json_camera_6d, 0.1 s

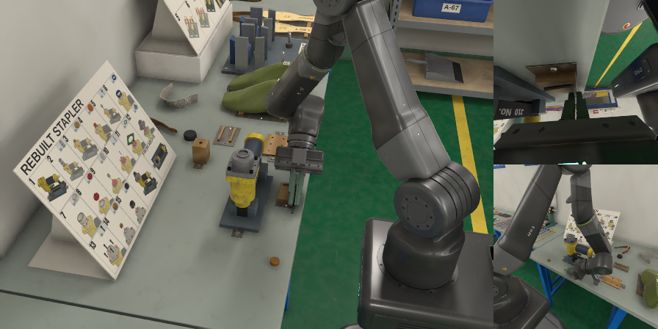R 109 83 1260, -15 96 -23, 98 12 -14, 3. Base. Camera 1673, 1 -78 -62
{"arm": {"position": [0.109, 0.083, 1.260], "rotation": [0.108, 0.243, 0.964, 0.983, 0.118, -0.140], "gripper": 0.003}, "base": [0.000, 0.000, 0.000]}

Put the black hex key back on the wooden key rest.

{"arm": {"position": [0.110, 0.084, 1.260], "rotation": [0.108, 0.242, 0.964, 0.983, 0.118, -0.140], "gripper": 0.016}, "base": [0.000, 0.000, 0.000]}
